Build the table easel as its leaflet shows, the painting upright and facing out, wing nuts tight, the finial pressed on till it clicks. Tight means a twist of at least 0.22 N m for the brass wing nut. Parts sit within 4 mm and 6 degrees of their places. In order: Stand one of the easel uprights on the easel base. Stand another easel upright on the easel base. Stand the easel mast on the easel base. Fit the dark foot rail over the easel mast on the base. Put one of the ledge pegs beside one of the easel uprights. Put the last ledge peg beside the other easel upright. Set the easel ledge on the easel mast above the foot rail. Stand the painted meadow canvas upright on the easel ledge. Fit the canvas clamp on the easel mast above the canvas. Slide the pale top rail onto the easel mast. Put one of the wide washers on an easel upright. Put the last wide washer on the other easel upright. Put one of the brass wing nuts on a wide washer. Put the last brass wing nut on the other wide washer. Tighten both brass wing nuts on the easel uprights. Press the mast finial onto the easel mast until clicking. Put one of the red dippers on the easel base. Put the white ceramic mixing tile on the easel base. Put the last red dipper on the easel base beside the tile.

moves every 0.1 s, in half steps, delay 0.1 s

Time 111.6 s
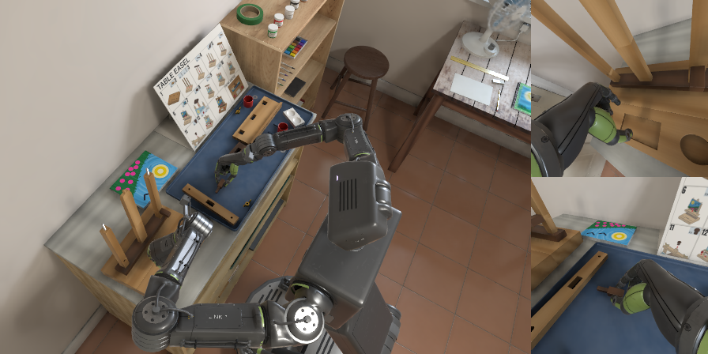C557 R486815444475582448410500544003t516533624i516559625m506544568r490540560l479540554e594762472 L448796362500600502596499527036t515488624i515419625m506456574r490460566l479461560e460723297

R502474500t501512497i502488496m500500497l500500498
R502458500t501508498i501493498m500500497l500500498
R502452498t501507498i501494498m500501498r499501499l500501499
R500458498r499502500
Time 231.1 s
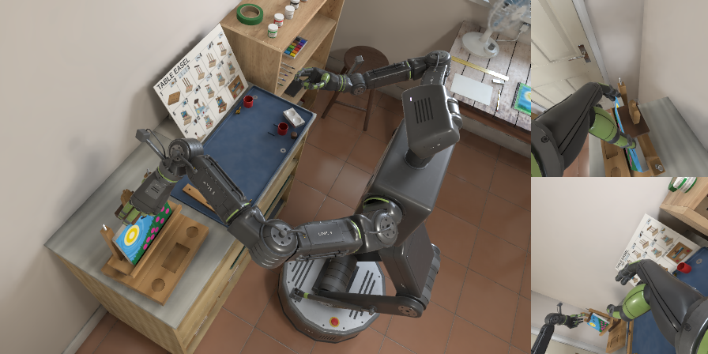C557 R555747510433477430427506568050t515514624i523579625m506579625r490540566l479539560e676736531 L434736375461589522542497591091t515506625i524400625m506400625r490460566l478461559e521707338

L525506503497504492500t500489500i500513500m501512500
L545516506494504487500i500512500m500512500
L561532516492506483500t500491499i500512500m500512500e504500487
L564546526492508483500t500491499i500512500m500512500e501502494
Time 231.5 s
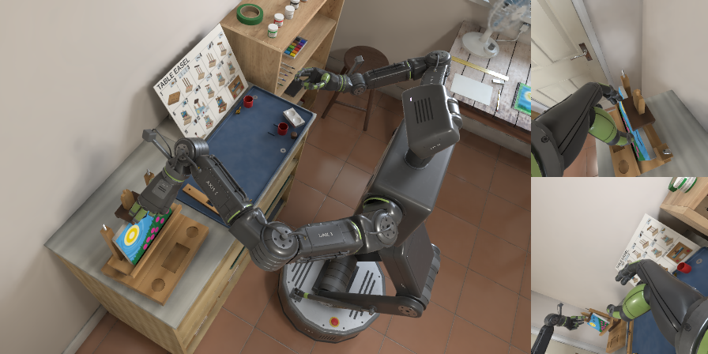C557 R555747510433477430427506568050t515514624i523579625m506579625r490540566l479539560e676736531 L443740377469593519545496589065t515494625i524415625m506414625r490460566l478461559e521707336

L563558536492506483500t500490500i500512500m500512500e497506504
L558566543492506483500t500489500i500505500m500505500
L553570548492506485500t500496500i500503500m500505500
L549572548492504485500t500497500
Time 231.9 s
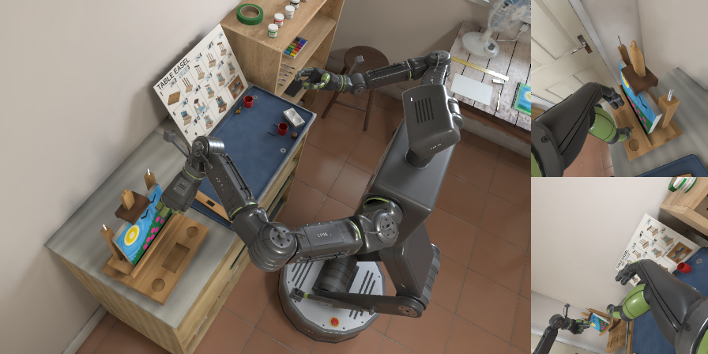C557 R555747510433477430427506568050t515514624i523579625m506579625r490540566l479539560e676736531 L456755387482597515549496587043t515483624i524425625m506424625r490460566l478461559e520710338

L547574548492504487500t500501500m500501500
L545574549492504487500t501492499i500505499m500503499r500500499e484516545
L545574549490504487500t500497500i500501500m500501500r500500501
L542574547490504487500t500492499i500504499m500504499r500500499l501500499
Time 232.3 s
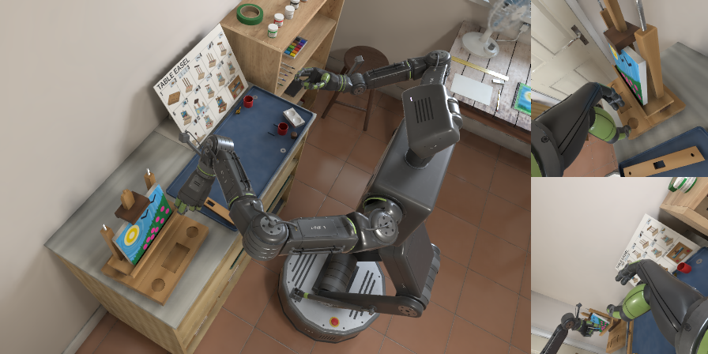C557 R555747510433477430427506568050t515514624i523579625m506579625r490540566l479539560e676736531 L466772398492599508551497586035t515479624i524429625m506428625r490460566l478461559e516714348

L542578547490504485500t500501500i500498500m500499500r500500501l501500500
L541576547490504485500
L540574545488506485500t500503501i500497501m500498501e492530564
L538572541488504487500e495534567
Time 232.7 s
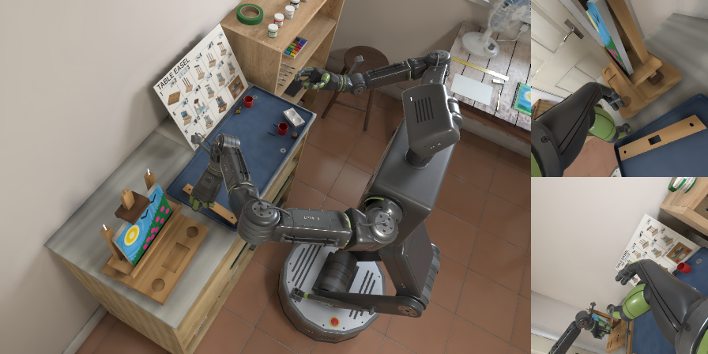C557 R555747510433477430427506568050t515514624i523579625m506579625r490540566l479539560e676736531 L475789409503600500554499584037t515479624i524427625m506427625r490460566l479461559e513721361

L533562536491504489500e498534559
L528552529492504489500e500530548
L518536518495502493500
L511522509497502496500
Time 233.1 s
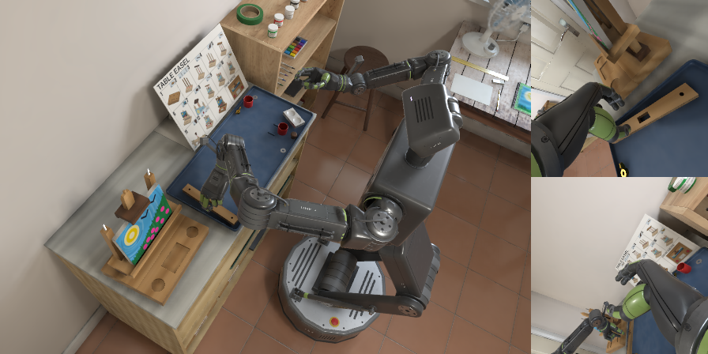C557 R555747510433477430427506568050t515514624i523579625m506579625r490540566l479539560e676736531 L481801415511599493556500583038t515480625i524426626m506427625r490460566l479461559e513728372

L506510503
hold
L502496498500500500500
hold
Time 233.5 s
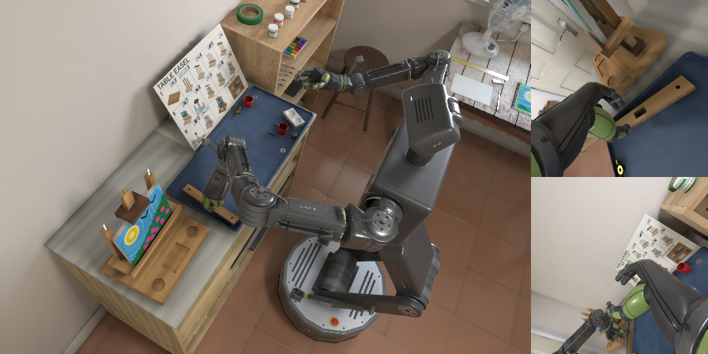C557 R555747510433477430427506568050t515514624i523579625m506579625r490540566l479539560e676736531 L482803416512599492556500583038t515480625i524426626m506427625r490460566l479461559e513729373

L500498498
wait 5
L499498496
hold
hold
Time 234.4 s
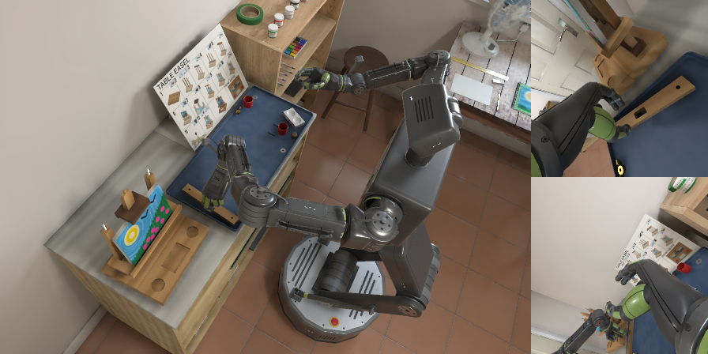C557 R555747510433477430427506568050t515514624i523579625m506579625r490540566l479539560e676736531 L482803416512599492556500583038t515480625i524426626m506427625r490460566l479461559e513729373

hold
L496512499
L492526503
L491530505
L490526503500498498500
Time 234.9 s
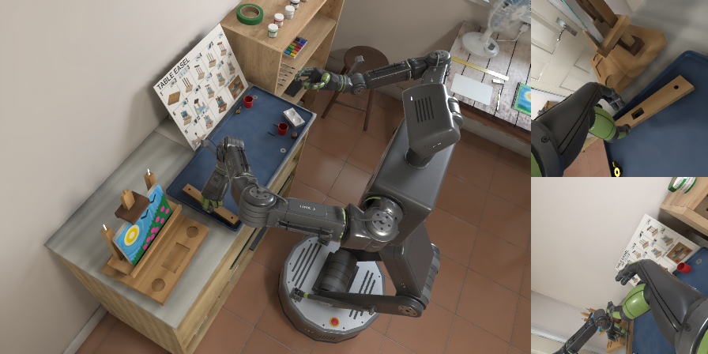C557 R555747510433477430427506568050t515514624i523579625m506579625r490540566l479539560e676736531 L481807417512599492556500583038t515480625i524426626m506427625r490460566l479461559e513732375

L492520501
L496512501
hold
L500500498
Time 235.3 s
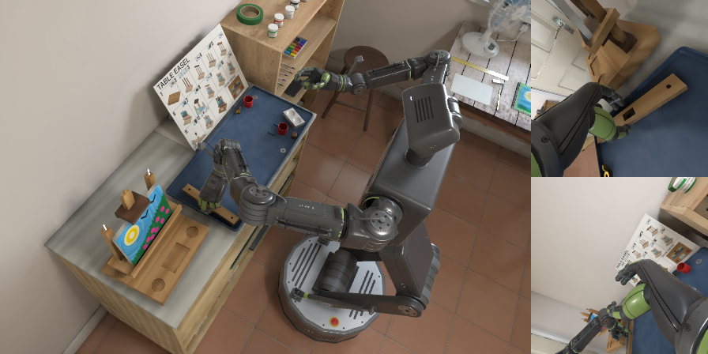C557 R555747510433477430427506568050t515514624i523579625m506579625r490540566l479539560e676736531 L479811418513599492555500583038t515480625i524426626m506427625r490460566l479461559e513735377

hold
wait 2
L502504498
L502510498
L502512498500502502500
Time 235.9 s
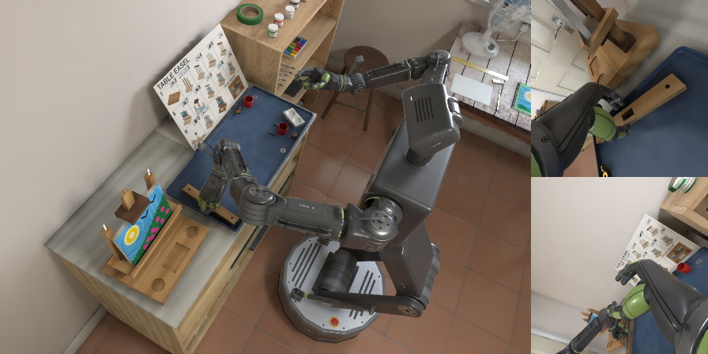C557 R555747510433477430427506568050t515514624i523579625m506579625r490540566l479539560e676736531 L479812418513599492555500583038t515480625i524426626m506427625r490460566l479461559e513735377

L502510498
L500506498
hold
hold
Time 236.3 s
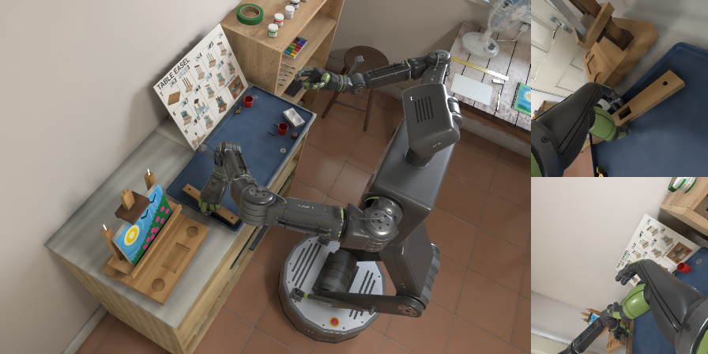C557 R555747510433477430427506568050t515514624i523579625m506579625r490540566l479539560e676736531 L479814418512599492556500583038t515480625i524426626m506427625r490460566l479461559e513736377

hold
Lt501490501i498504501m498499500
L502498498t501487499i499509498m498505500
Lt501485499i499510498m498505501
Lt501482496m499509497
